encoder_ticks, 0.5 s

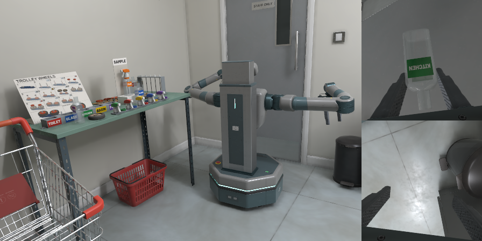R joints 84 103 -72 127 -88 108 -36, 297 -593 585, -10 -17 -98, 86 -50 0, 126. L joints 93 69 -60 131 -102 70 40, 589 270 793, 75 -36 -56, 43 90 0, 58. Torso joints 251. Base. Camera -1966 -726 1222, 80 54 -26, 54 -84 -8
3008,3216,1227,3498,1047,3280,1644,126,3111,2835,1363,3534,891,2839,2504,58,251,0,0,2048

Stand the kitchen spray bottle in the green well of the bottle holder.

3012,3214,1232,3497,1051,3287,1644,126,3116,2834,1363,3532,895,2841,2503,55,308,0,0,2048
